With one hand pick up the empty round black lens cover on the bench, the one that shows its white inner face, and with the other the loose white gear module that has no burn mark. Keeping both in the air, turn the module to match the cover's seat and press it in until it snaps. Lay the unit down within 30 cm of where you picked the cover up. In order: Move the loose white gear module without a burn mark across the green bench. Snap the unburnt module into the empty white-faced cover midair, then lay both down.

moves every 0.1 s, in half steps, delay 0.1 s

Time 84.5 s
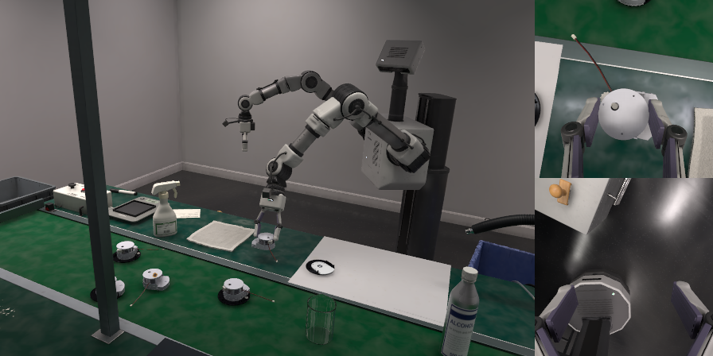C518 R477620726500600500493500600096e552539731 L500645550478586454410501544052e565540582

L423498611502558502500
L428500613502556500500
L434500614502556500500
L438498618502554502500
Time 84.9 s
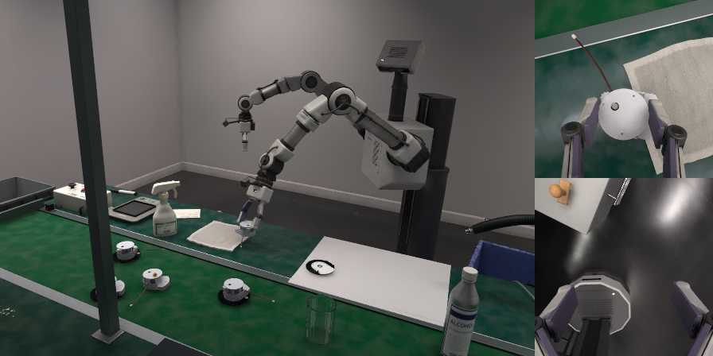C518 R477620726500600500493500600096e552539731 L485645572463586466434502575052e560541598

L442498622502550502500
L447500623502548502500
L450500621502546502500
L454500618502542502500
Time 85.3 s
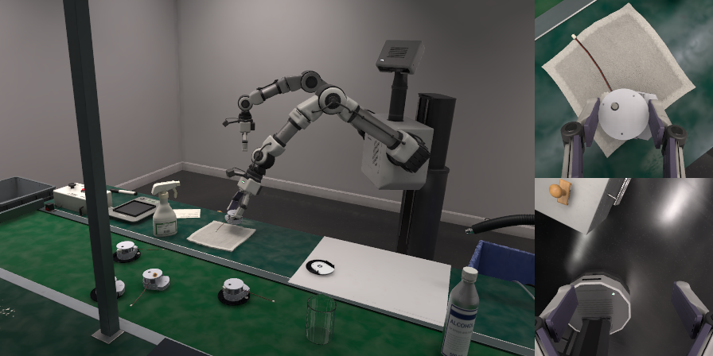C518 R477620726500600500493500600096e552539731 L473645597454587480463501593052e556545612

L456500612502536502500
L461504602502530502500
L466508589502524502500
L474518569502518502500
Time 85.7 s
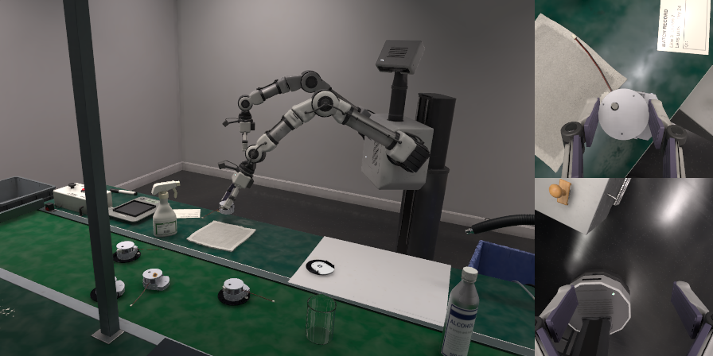C518 R477620726500600500493500600096e552539731 L464646618451587492486501599052e554551623

L482530548502514500500
L490536525
L495534510
L500524502
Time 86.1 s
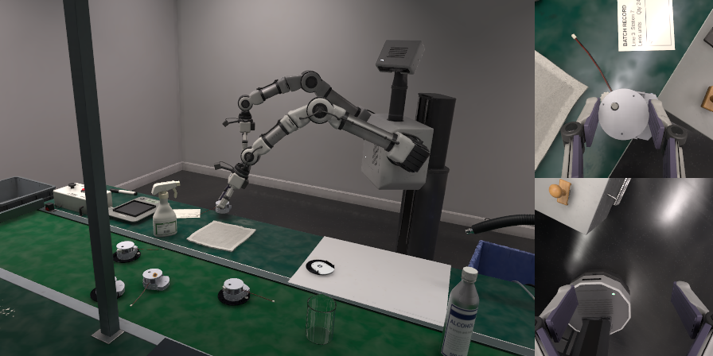C518 R477620726500600500493500600096e552539731 L460652627451587496493501600052e551558626

L502514500
hold
L502500500500500502540
L502498500500500502540
